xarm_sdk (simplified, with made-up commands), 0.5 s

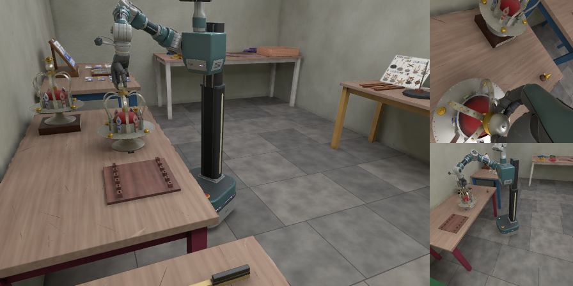R 583 -37 1019, 9 37 -92, -22 -90 -38, 28, tips 12 26 124, 25 69 125, 5 69 125, -10 43 56, -22 42 51. Base. Camera 1420 993 1308, -77 -49 -40, -55 84 3
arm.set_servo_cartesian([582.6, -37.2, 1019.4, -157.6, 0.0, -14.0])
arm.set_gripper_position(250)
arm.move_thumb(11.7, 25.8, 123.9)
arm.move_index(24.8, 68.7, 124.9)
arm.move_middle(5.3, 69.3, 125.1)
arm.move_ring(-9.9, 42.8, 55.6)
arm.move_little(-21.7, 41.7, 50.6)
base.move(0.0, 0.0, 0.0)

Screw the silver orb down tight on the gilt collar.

arm.set_servo_cartesian([581.6, -37.8, 1020.8, -158.0, 0.5, -19.8])
arm.set_gripper_position(118)
arm.move_thumb(25.8, 62.9, 107.9)
arm.move_index(21.0, 49.8, 119.0)
arm.move_middle(5.7, 50.6, 117.1)
arm.move_ring(-10.0, 43.0, 55.2)
arm.move_little(-21.3, 41.7, 50.6)
base.move(0.1, 0.0, 0.0)
